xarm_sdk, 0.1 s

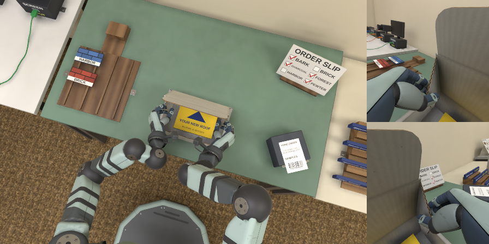R 580 -94 145, 76 37 -53, 46 -89 4, 8, tips 15 36 103, 16 60 108, 2 53 108, -11 43 101. L 578 89 143, 76 -39 -52, -47 -88 -2, 9, tips 15 -35 104, 17 -60 108, 4 -53 108, -10 -44 101. Base. Camera 311 -51 1190, 22 8 -97, 28 -96 -1
right.set_servo_cartesian([579.5, -94.1, 145.4, 176.2, -57.6, 30.7])
right.set_gripper_position(82)
right.move_thumb(15.1, 36.1, 102.7)
right.move_index(16.1, 59.8, 108.4)
right.move_middle(1.7, 53.2, 108.4)
right.move_ring(-10.6, 42.7, 101.1)
left.set_servo_cartesian([578.1, 89.1, 143.0, -177.9, -58.6, -29.6])
left.set_gripper_position(94)
left.move_thumb(15.4, -34.7, 103.6)
left.move_index(17.2, -59.7, 108.3)
left.move_middle(3.7, -52.9, 107.8)
left.move_ring(-10.2, -43.5, 101.2)
base.move(0.0, 0.0, 0.0)

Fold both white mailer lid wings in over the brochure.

right.set_servo_cartesian([569.8, -90.3, 125.1, 179.2, -57.4, 30.1])
right.set_gripper_position(0)
right.move_thumb(14.3, 43.7, 100.0)
right.move_index(16.9, 34.5, 101.5)
right.move_middle(3.3, 40.2, 103.2)
right.move_ring(-10.6, 42.5, 101.0)
left.set_servo_cartesian([569.1, 86.7, 123.4, -179.8, -58.1, -30.5])
left.set_gripper_position(0)
left.move_thumb(14.5, -44.8, 99.2)
left.move_index(16.9, -35.0, 101.4)
left.move_middle(3.3, -42.6, 103.3)
left.move_ring(-10.1, -43.8, 101.5)
base.move(0.1, 0.1, 0.0)
